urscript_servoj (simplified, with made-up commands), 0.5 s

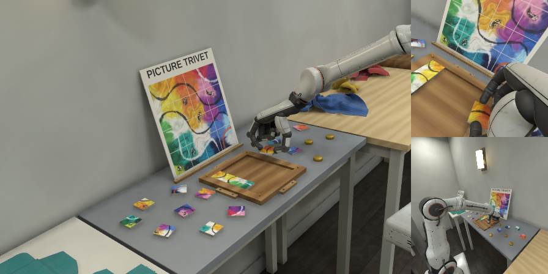R joints -20 3 115 17 29 -19, 577 270 866, -7 24 -97, 96 29 0, 24, tips 24 34 155, 24 96 157, 9 63 95, -14 59 84, -31 57 76. Torso joints 334. Base. Camera -401 1234 1528, 74 -54 -40, -61 -79 -8
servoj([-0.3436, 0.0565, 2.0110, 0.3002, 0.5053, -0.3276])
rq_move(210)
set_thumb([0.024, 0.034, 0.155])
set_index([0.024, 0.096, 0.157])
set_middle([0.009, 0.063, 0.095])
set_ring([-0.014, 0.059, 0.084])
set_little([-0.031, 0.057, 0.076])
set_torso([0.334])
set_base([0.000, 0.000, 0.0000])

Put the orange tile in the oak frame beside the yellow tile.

servoj([-0.5649, 0.2514, 1.7985, -0.1953, 0.4512, 0.4101])
rq_move(238)
set_thumb([0.025, 0.049, 0.150])
set_index([0.026, 0.082, 0.151])
set_middle([0.009, 0.063, 0.092])
set_ring([-0.015, 0.060, 0.081])
set_little([-0.030, 0.058, 0.074])
set_base([0.000, 0.000, 0.0001])
